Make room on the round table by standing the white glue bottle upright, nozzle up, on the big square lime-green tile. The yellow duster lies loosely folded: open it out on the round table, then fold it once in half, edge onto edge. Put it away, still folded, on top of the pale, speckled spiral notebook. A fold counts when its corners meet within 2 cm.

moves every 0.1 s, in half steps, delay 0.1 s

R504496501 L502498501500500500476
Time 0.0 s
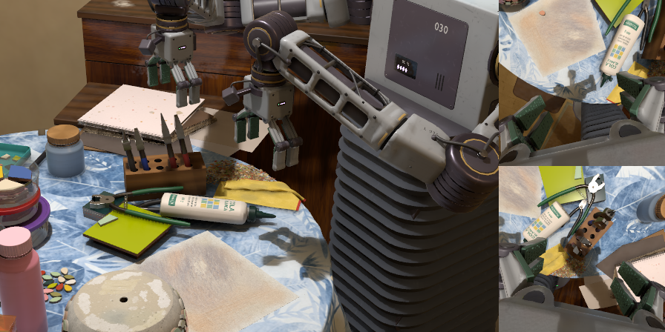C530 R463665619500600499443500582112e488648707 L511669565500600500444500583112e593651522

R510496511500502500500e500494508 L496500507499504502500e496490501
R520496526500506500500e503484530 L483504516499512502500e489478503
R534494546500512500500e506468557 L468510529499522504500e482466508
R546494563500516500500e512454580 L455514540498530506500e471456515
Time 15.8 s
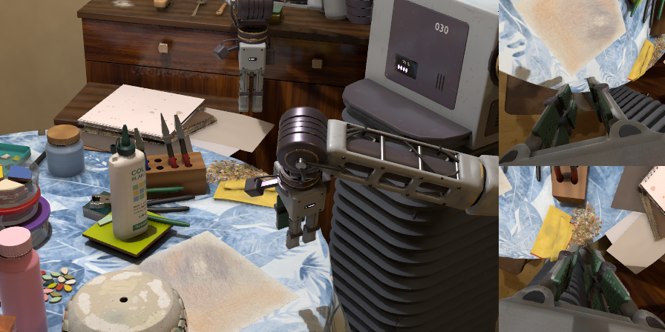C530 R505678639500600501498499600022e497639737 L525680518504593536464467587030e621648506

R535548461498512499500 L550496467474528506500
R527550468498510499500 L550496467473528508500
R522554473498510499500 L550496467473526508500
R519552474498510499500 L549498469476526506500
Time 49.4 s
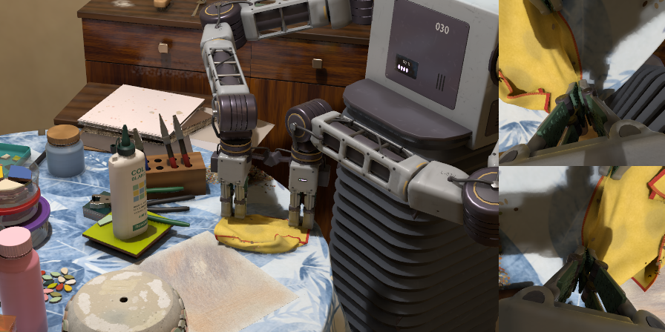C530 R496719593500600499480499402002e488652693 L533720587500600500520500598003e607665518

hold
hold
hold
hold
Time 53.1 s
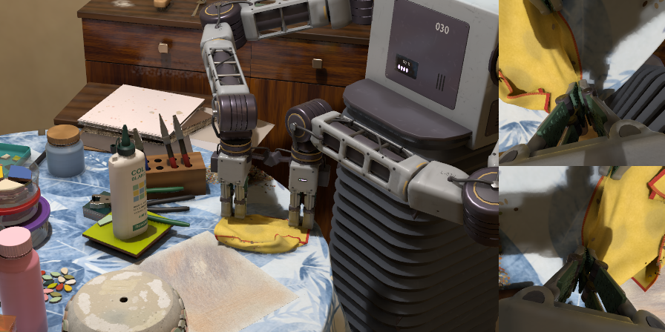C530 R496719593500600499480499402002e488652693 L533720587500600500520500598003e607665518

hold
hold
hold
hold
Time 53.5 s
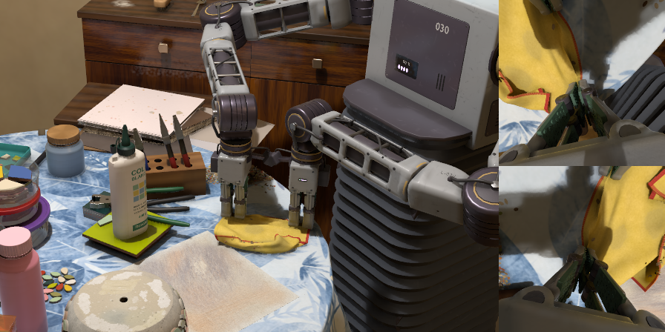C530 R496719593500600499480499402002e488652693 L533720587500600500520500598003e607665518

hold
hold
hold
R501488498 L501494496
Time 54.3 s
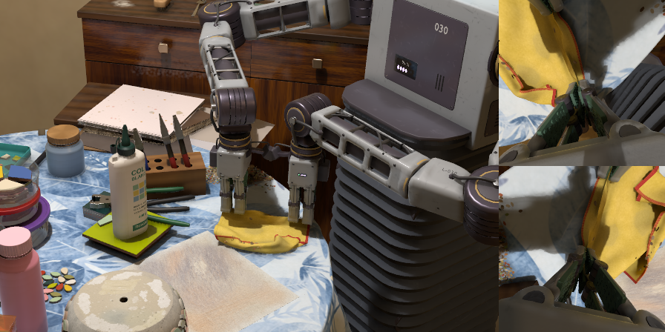C530 R496713591500600500479500402002e488651691 L532715585500600500521500598002e607664517

R494424459 L494424459
R492420452 L492422452
R491420448e503462441 L491420448
R491422448 L491422448
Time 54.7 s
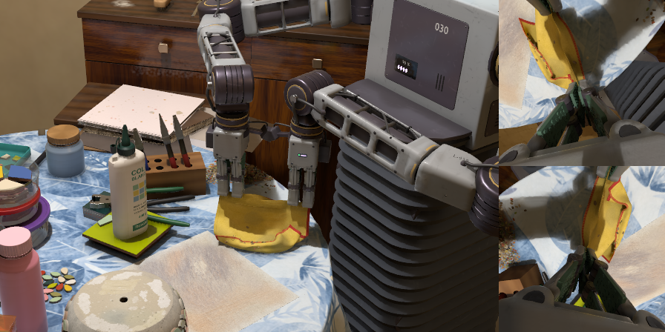C530 R494698582501600501479501402002e487646683 L531699576500600500520500598002e608657514

R491422446 L491420448e506454485
R491426448 L491426448e509440482
R491430446 L489428446e510442484
R490434444 L491432446e512446487
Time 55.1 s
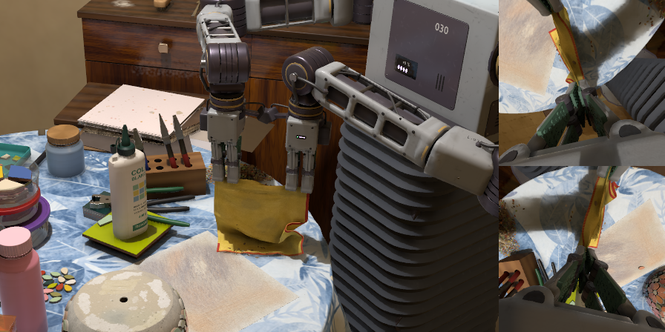C530 R492683571501600501479501402002e489638672 L528684565500600500520500598002e610647510

R490436444 L490436444e511442488
R490446442 L490446442e513456491
R489452439 L489452437500500500500e510470494
R489466437 L489466439
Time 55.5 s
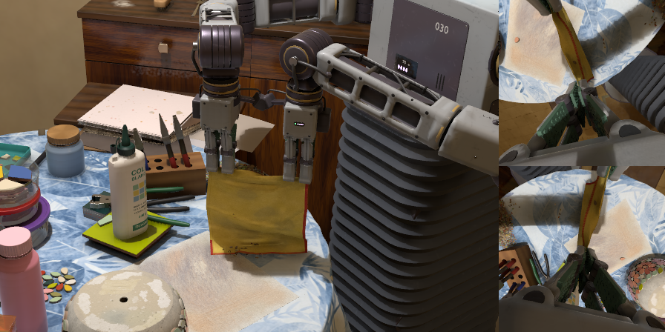C530 R489671558501600501479501402002e493631659 L526672553500600500520500598002e613636508

R488482441 L489482439
R490488450 L490488450
R493494465 L493492465
R496498483 L496494484
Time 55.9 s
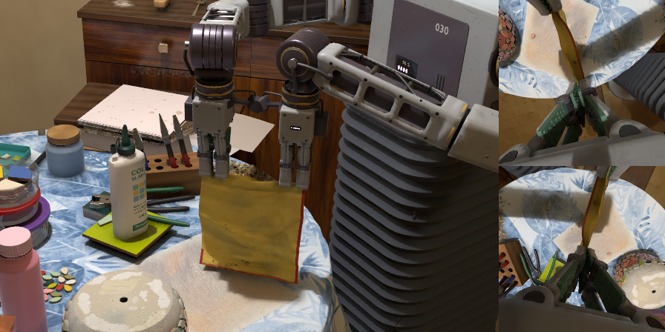C530 R487667546501600501479501402002e501627645 L524668541500600500521500598002e616634507

L499496498
hold
hold
hold
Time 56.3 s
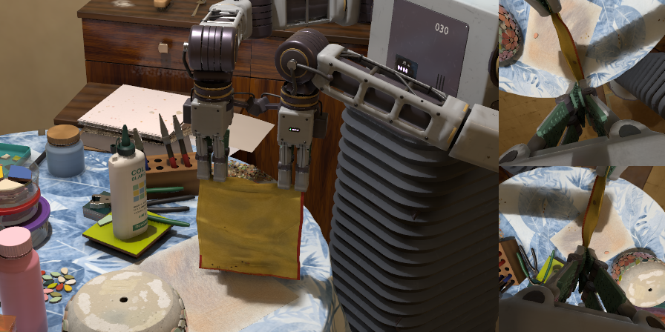C530 R487667545500600500479500402002e503627643 L523668539500600500521500598002e616634506

hold
R501498504
hold
hold
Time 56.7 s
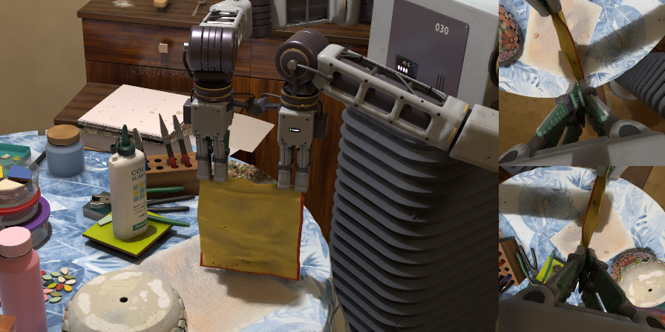C530 R487667545500600500479500402002e503627643 L523668539500600500520500598002e616634506

hold
hold
hold
hold
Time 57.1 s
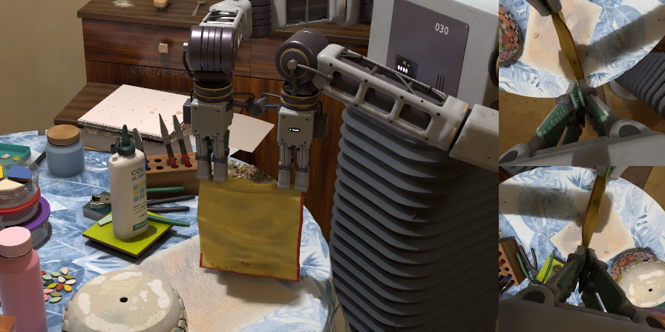C530 R487667545501600500479500402002e502627643 L523668539500600500521500598002e616634506

hold
hold
hold
hold
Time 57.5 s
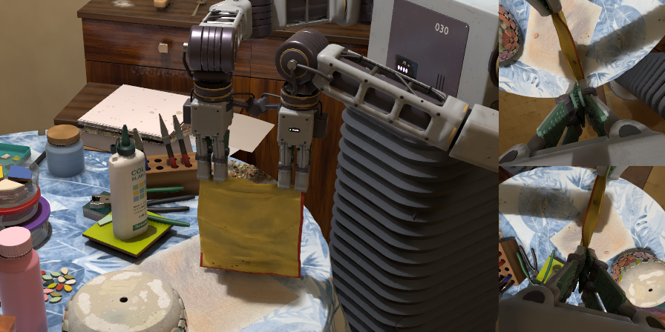C530 R487667545501600500479500402002e502627643 L523668539500600500521500598002e616634506

L501498504
hold
hold
hold
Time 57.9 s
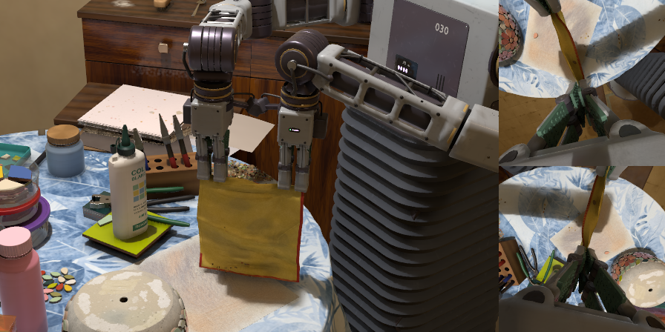C530 R487667545501600500479500402002e502627643 L523668539500600500521500598002e616634506

hold
hold
hold
hold
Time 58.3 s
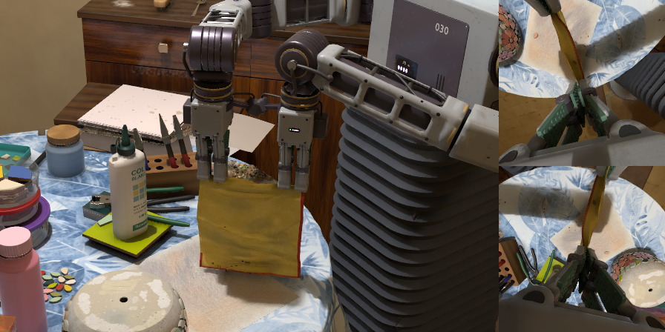C530 R487667545501600500479500402002e502627643 L523668539500600500521500598002e616634506

hold
hold
hold
hold
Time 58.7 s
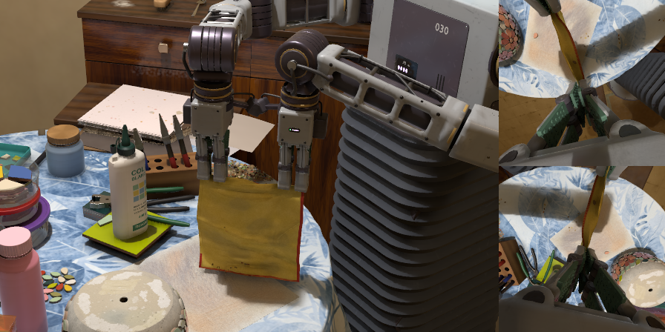C530 R487667545501600500479500402002e502627643 L523668539500600500521500598002e616634506

hold
hold
hold
hold
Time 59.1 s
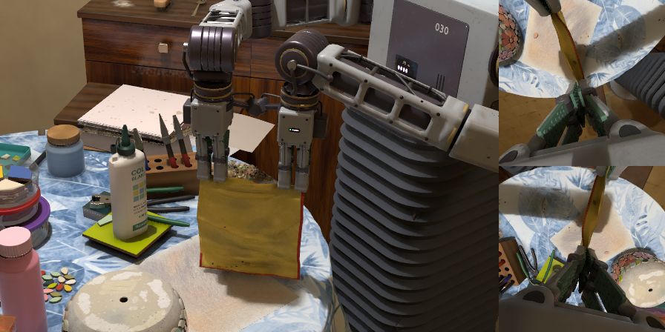C530 R487667545501600500479500402002e502627643 L523668539500600500521500598002e616634506

hold
hold
hold
hold
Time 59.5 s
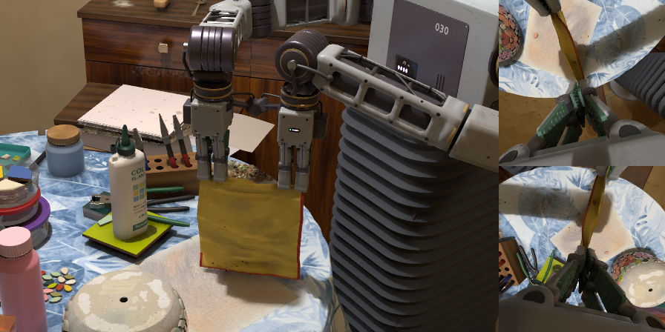C530 R487667545501600500479500402002e502627643 L523668539500600500521500598002e616634506

hold
hold
hold
hold
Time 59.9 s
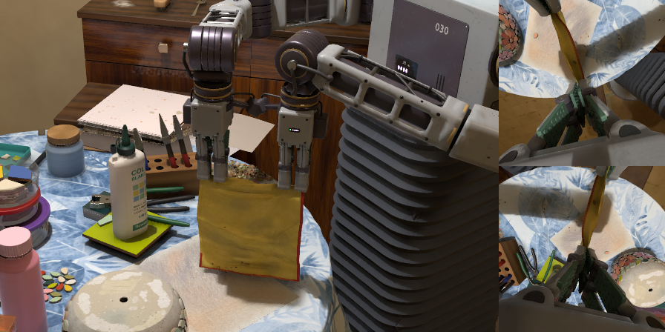C530 R487667545501600500479500402002e502627643 L523668539500600500521500598002e616634506

hold
hold
hold
R500508515 L501506513
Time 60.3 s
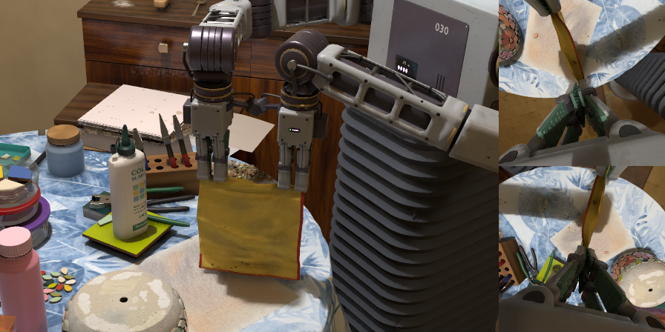C530 R487667545501600500479500402002e502627643 L523668539500600500521500598002e616634506

R502520525 L502518525
R503534538500498500500 L503532538
R503542544500498500500 L503540544
R505548553 L505548553
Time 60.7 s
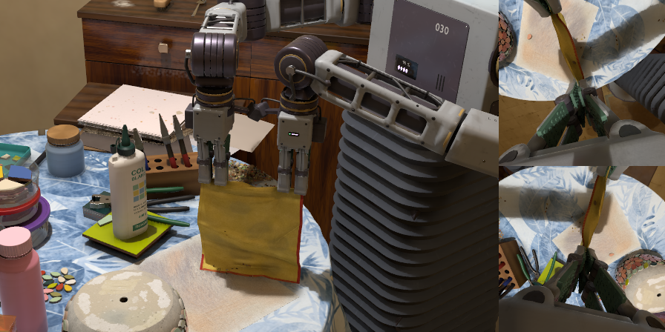C530 R487673550500600500480500402002e499630648 L523674544500600500521500598002e615636507

R508552558e472526553 L506554555
R509556560 L509556560e488524507
R509558562 L511558561e485520509
R509556560 L509554560
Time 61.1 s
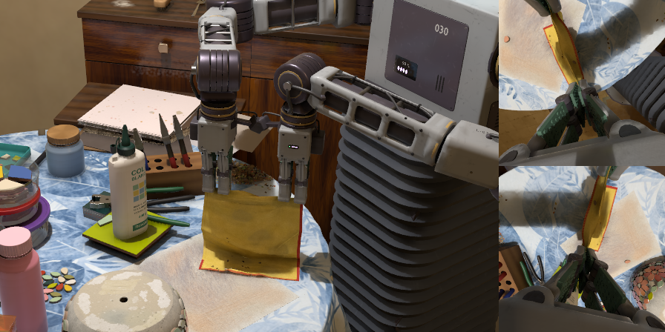C530 R488685561500600500480500402002e493635660 L525685556500600500520500598002e613641508

R511558561 L509560560
R511556561 L509556560502500501500
R509558562 L509556560
R511558561 L510556558
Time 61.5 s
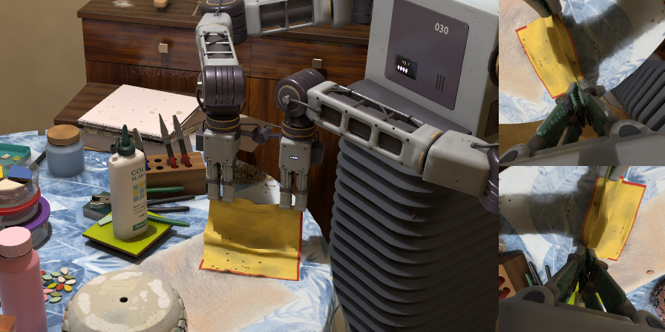C530 R490697574500600500480500402002e489642673 L527698568500600500520500598002e610646510

R510554558 L510556558
R510552556500500500500 L510552556
R509546552 L509546552
R509538546 L509538544
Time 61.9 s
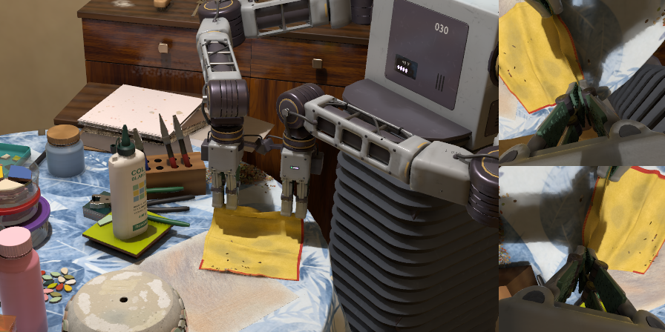C530 R492709585500600500480500402002e487647685 L528710580500600500521500598002e606653514

R509530537 L509530537e484514514
R508526533 L508526533e484508512
R508522531500500500523 L507522531500500500522
R506516526 L506516526
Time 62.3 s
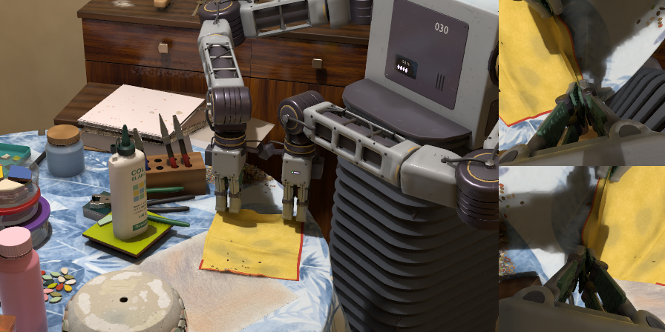C530 R493716593500600500480500402003e487650692 L530717588500600500521500598003e602656517

R505510520 L505510520
R503504511 L505504512
hold
R502496501
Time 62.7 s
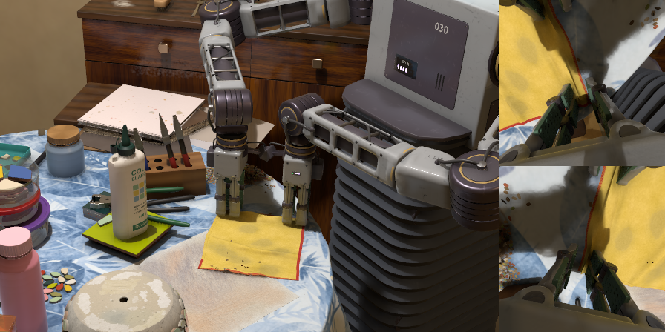C530 R494718597500600500480500402025e488651697 L530719591500600500520500598025e600658519

R502494501 L502494499
R502482501 L502482501
R502466501500500500497 L502466501500500500497
R501450496 L500450494500500500507
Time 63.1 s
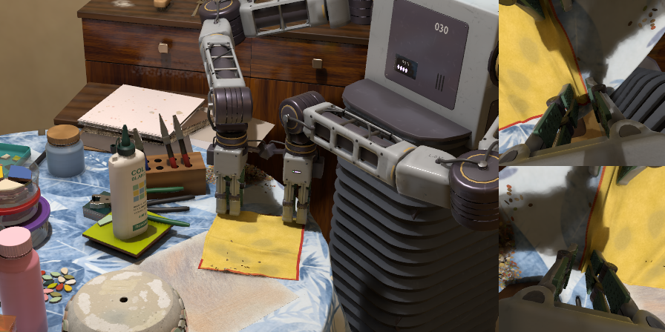C530 R494716597500600500480500402025e488651697 L530717591500600500520500598025e600657518

R498440485 L498440483
R492440459 L494440459
R488448435 L490448435
R486460418e504482414 L486462418
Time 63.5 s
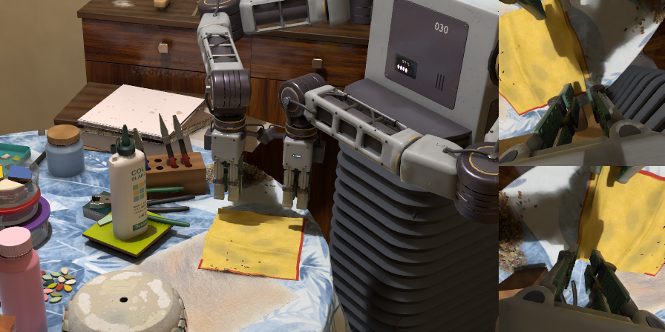C530 R492705591500600500480500402022e487647693 L529706586500600500520500598022e601653516

R486472412e508482411 L484472411
R484484409 L484484409
R484492409 L484492409
R484498409 L484498411
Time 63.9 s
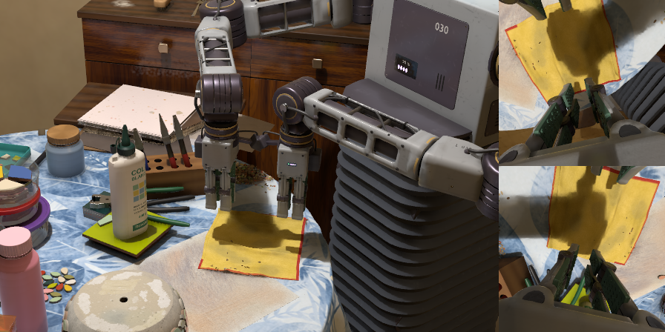C530 R489701573501600501480501402022e488644676 L525701567500600501520499598022e609649511

R484500411 L483500413
R486502426 L486502426
R489500446 L491500446e510492494
R495498472 L495498472
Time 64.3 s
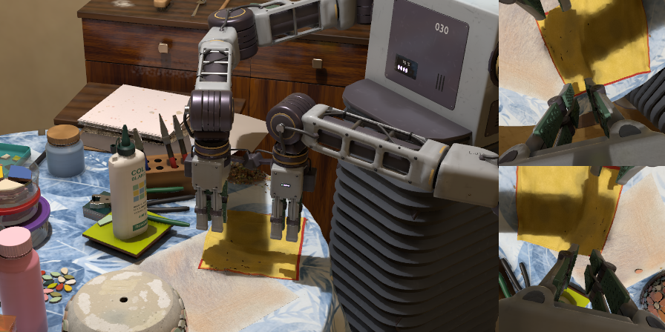C530 R486701556501600501480501402022e495644657 L522702550501600501520499598022e614648509

hold
hold
R499498504
hold
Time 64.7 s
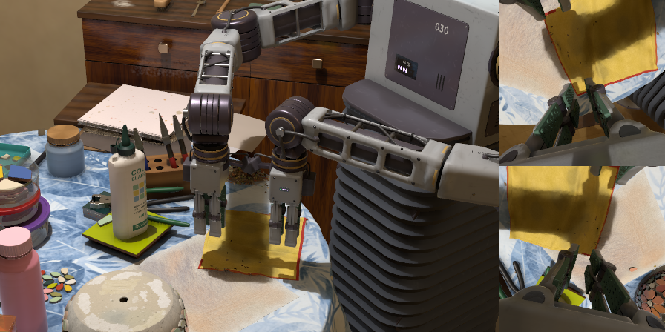C530 R485701553500600500480500402022e496643654 L521702548500600501520499598022e615647508

hold
L502496501
hold
hold
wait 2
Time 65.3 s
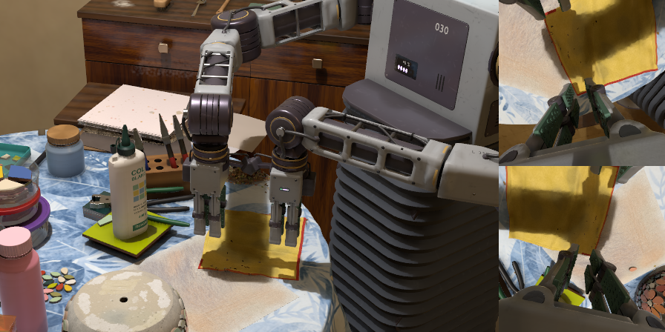C530 R485701553500600500480500402022e496644654 L522702548500600500520500598022e615647508

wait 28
R501510496500498500500 L504512499500498500500
R501526488500496500500 L508526494500494500500
R503544480500494500500 L513544489498492501500
R502552478499492502500 L514550487498492501500
R502552484499494502500 L511550490500494500500
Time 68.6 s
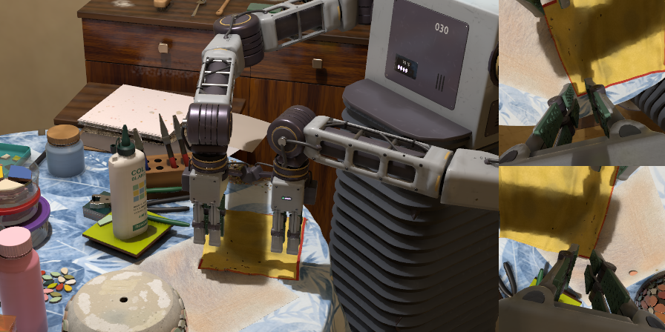C530 R485707551500600500482500402022e499646651 L523707546500600500517500599022e617649508

R502544492 L505542495
R500534500498498499500 L504532501
R501522502e506506493 L501522502
R501510502 L501510502
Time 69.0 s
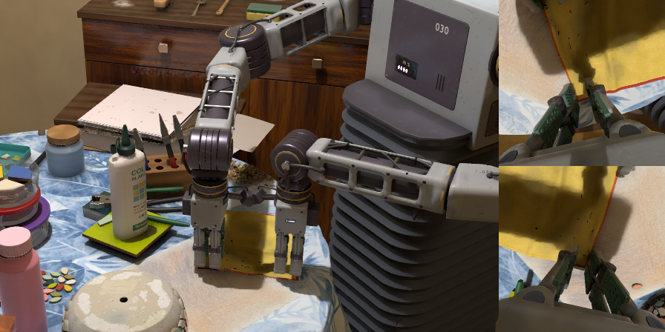C530 R485717548500600500485500401022e502650647 L524717544500600500514500599022e618653508

L501502502
hold
hold
R501500504 L499498502
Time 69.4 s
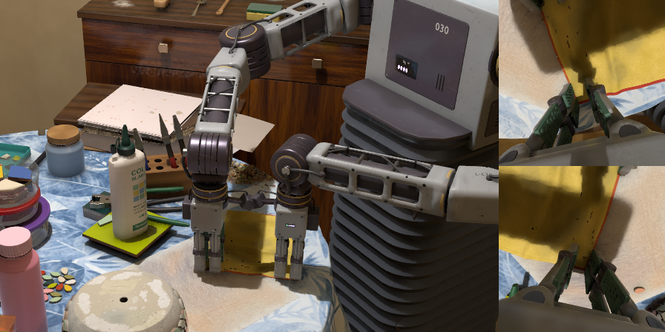C530 R485718548500600500486500401022e502650647 L524719544500600500514500599022e619653508

R501502504 L499502502
R501502502 L501506502
R501504502 L501508502
L499508502
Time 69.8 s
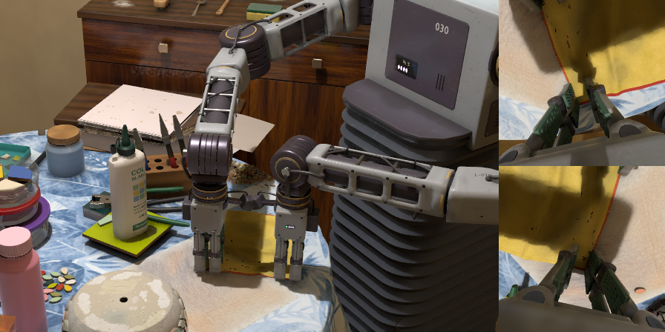C530 R485719548500600500486500401022e502650647 L524720545500600500515500599022e619654508

L499510502
R501504502500500500490 L499510502500500500490
R501504502500500500490 L501510502500500500490
R501504502500500500490 L501508502498500499491
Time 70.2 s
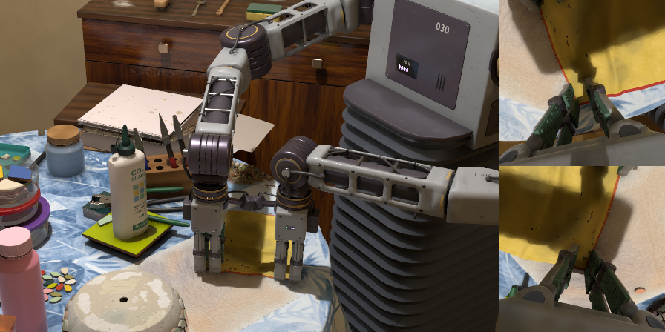C530 R485719548500600499486499401020e502650647 L524720545500600500515500599019e618654509

R499504502500500500494 L502506501498500499494
R499504502500500500494 L502506501500500500495
hold
hold
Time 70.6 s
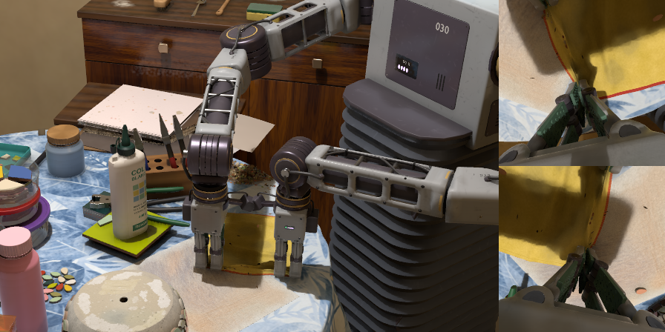C530 R485719548500600499486499401003e502650647 L524720545500600500515500599003e618654509

L502506501
hold
R499504504
hold
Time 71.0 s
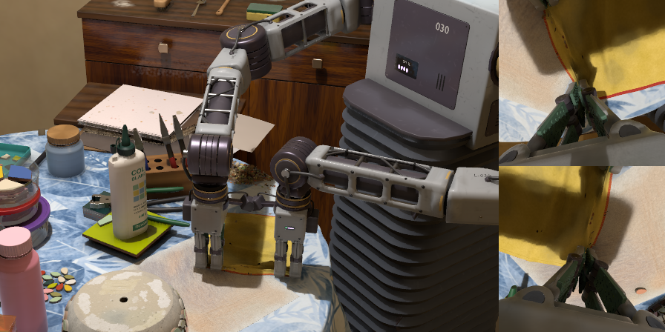C530 R485719548500600499486499401003e502650647 L524720545500600500515500599003e618654509

hold
R499504502 L502508501
hold
hold
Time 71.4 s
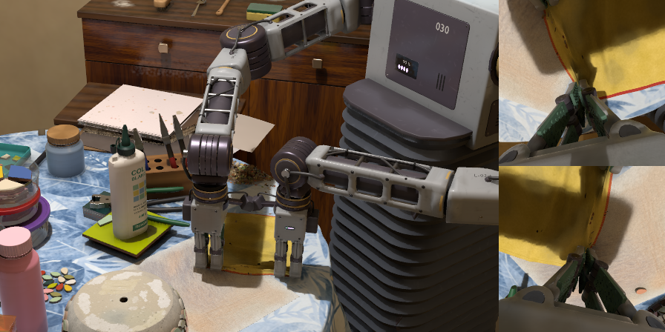C530 R485719548500600499486499401003e502650647 L524720545500600500515500599003e618654509

L502506501
hold
hold
hold
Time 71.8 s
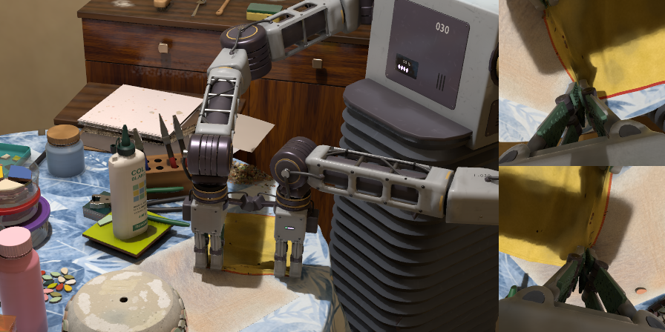C530 R485719548500600499486499401003e502650647 L524720545500600500515500599003e618654509

hold
L502508501
hold
hold
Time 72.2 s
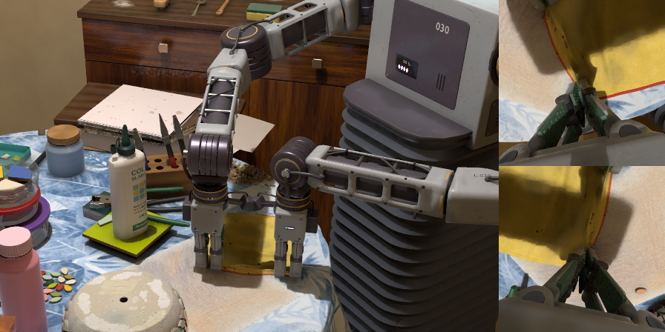C530 R485719548500600499486499401003e502650647 L524720545500600500515500599003e618654509

L502506501
hold
hold
hold
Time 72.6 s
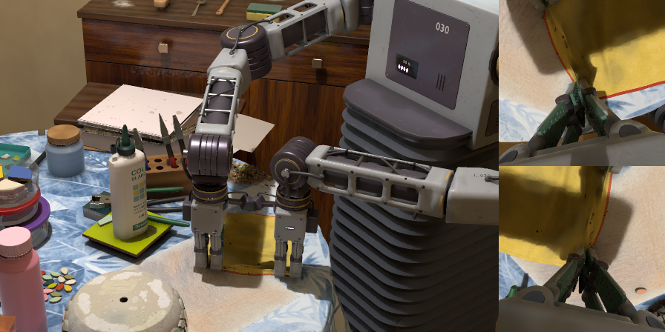C530 R485719548500600499486499401003e502650647 L524720545500600500515500599003e618654509

L502508501
hold
L502506501
hold
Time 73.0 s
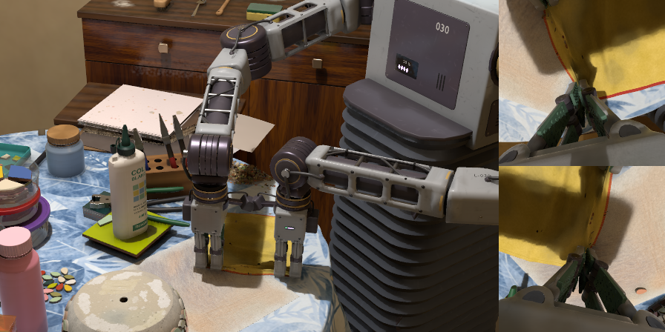C530 R485719548500600499486499401003e502650647 L524720545500600500515500599003e618654509

hold
L502508501
hold
hold
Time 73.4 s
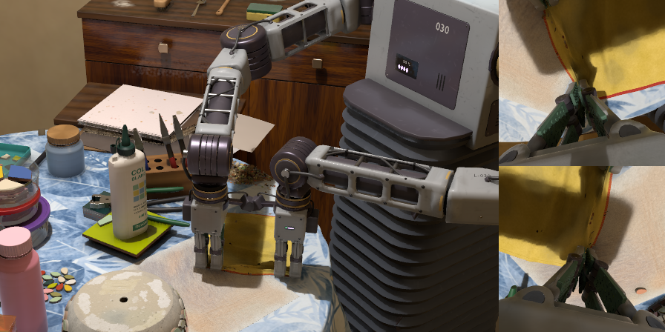C530 R485719548500600499486499401003e502650647 L524720545500600500515500599003e618654509

L502506501
hold
hold
L502508501
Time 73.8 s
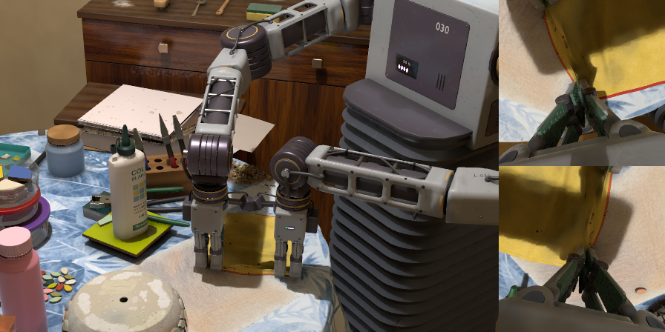C530 R485719548500600499486499401003e502650647 L524720545500600500515500599003e618654509

hold
L502506501
hold
hold
